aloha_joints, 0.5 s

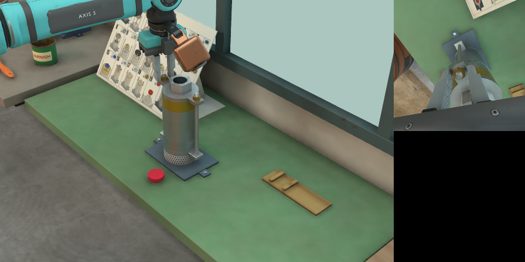R joints 8 17 70 0 92 92, 825 -112 1030, 0 0 -100, 98 -19 0, 25. Camera 85 -1229 1779, 50 66 -57, 80 -60 0
[0.145, 0.305, 1.230, 0.000, 1.604, 1.612, 0.23]

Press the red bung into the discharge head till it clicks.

[0.189, 0.274, 1.170, -0.004, 1.691, 1.428, 0.23]
